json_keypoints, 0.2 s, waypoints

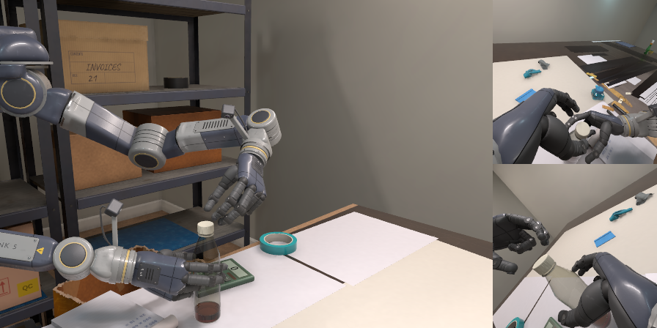R 493 388 119, -7 96 -28, 100 7 -1, 73, tips 15 3 124, 24 90 126, 6 91 125, -10 40 66, -21 39 59. L 498 411 225, -24 -67 -70, -94 34 1, 49, tips 15 -15 124, 24 -79 126, 7 -79 125, -10 -40 66, -21 -39 59. Camera 1083 -56 499, -71 67 -24, 68 73 0
{"right": {"points": [501.6, 273.6, 153.5, 446.9, 385.0, 119.7, 539.4, 391.6, 118.9], "thumb": [15.2, 3.0, 124.1], "index": [24.2, 90.4, 125.5], "middle": [6.1, 91.1, 125.3], "ring": [-9.8, 40.2, 65.8], "little": [-21.4, 38.8, 59.3]}, "left": {"points": [527.8, 491.3, 309.4, 465.7, 423.1, 225.0, 531.1, 399.6, 224.6], "thumb": [14.5, -14.6, 124.4], "index": [23.9, -78.9, 125.5], "middle": [6.6, -79.1, 124.8], "ring": [-10.1, -40.0, 66.0], "little": [-21.3, -39.1, 59.3]}}

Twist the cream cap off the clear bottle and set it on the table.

{"right": {"points": [500.2, 274.6, 154.2, 457.8, 387.3, 121.9, 525.6, 392.0, 120.7], "thumb": [15.3, 14.7, 124.1], "index": [23.9, 83.7, 125.5], "middle": [6.1, 84.0, 125.3], "ring": [-9.8, 40.3, 65.6], "little": [-20.4, 38.8, 59.3]}, "left": {"points": [528.0, 482.8, 295.4, 465.7, 414.7, 211.0, 531.6, 391.0, 210.6], "thumb": [14.1, -14.3, 124.4], "middle": [5.7, -79.1, 124.9], "ring": [-10.2, -39.9, 66.0], "little": [-21.0, -39.1, 59.3]}}
